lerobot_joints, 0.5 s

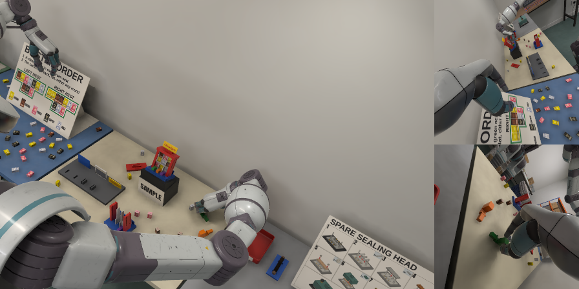R joints 69 36 -67 56 115 -91 -147, 715 -237 37, 17 45 -88, -86 50 9, 9, tips 22 37 153, 24 78 155, 9 54 93. L joints 79 67 -57 70 113 -88 -73, 674 564 328, -1 0 -100, -26 96 0, 16, tips 22 -32 153, 23 -84 154, 9 -54 93. Torso joints 547. Base. Camera -224 -643 1274, 69 30 -66, 53 -83 17
{"right_j1.pos": 68.6, "right_j2.pos": 36.4, "right_j3.pos": -67.5, "right_j4.pos": 55.5, "right_j5.pos": 115.2, "right_j6.pos": -91.0, "right_j7.pos": -147.3, "right_grip.pos": 8, "right_thumb_x.pos": 21.5, "right_thumb_y.pos": 36.7, "right_thumb_z.pos": 153.5, "right_index_x.pos": 23.5, "right_index_y.pos": 77.9, "right_index_z.pos": 155.3, "right_middle_x.pos": 8.9, "right_middle_y.pos": 54.3, "right_middle_z.pos": 92.5, "left_j1.pos": 79.1, "left_j2.pos": 67.1, "left_j3.pos": -56.7, "left_j4.pos": 69.9, "left_j5.pos": 113.1, "left_j6.pos": -88.2, "left_j7.pos": -73.2, "left_grip.pos": 14, "left_thumb_x.pos": 21.6, "left_thumb_y.pos": -32.2, "left_thumb_z.pos": 152.9, "left_index_x.pos": 22.7, "left_index_y.pos": -83.9, "left_index_z.pos": 154.5, "left_middle_x.pos": 8.7, "left_middle_y.pos": -54.2, "left_middle_z.pos": 92.8, "t1.pos": 546.5, "forward.pos": 0.0, "left.pos": 0.0, "turn_left.pos": 0.0}

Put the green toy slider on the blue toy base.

{"right_j1.pos": 68.3, "right_j2.pos": 36.0, "right_j3.pos": -67.5, "right_j4.pos": 54.8, "right_j5.pos": 114.9, "right_j6.pos": -90.8, "right_j7.pos": -147.8, "right_grip.pos": 0, "right_thumb_x.pos": 22.3, "right_thumb_y.pos": 44.5, "right_thumb_z.pos": 151.8, "right_index_x.pos": 25.2, "right_index_y.pos": 68.3, "right_index_z.pos": 153.8, "right_middle_x.pos": 8.9, "right_middle_y.pos": 54.3, "right_middle_z.pos": 91.5, "left_j1.pos": 79.1, "left_j2.pos": 67.1, "left_j3.pos": -56.7, "left_j4.pos": 69.8, "left_j5.pos": 113.1, "left_j6.pos": -88.2, "left_j7.pos": -73.2, "left_grip.pos": 14, "left_thumb_x.pos": 21.7, "left_thumb_y.pos": -31.6, "left_thumb_z.pos": 153.0, "left_index_x.pos": 22.3, "left_index_y.pos": -83.8, "left_index_z.pos": 154.4, "left_middle_x.pos": 8.6, "left_middle_y.pos": -54.3, "left_middle_z.pos": 93.0, "t1.pos": 546.6, "forward.pos": -0.1, "left.pos": 0.1, "turn_left.pos": 0.0}
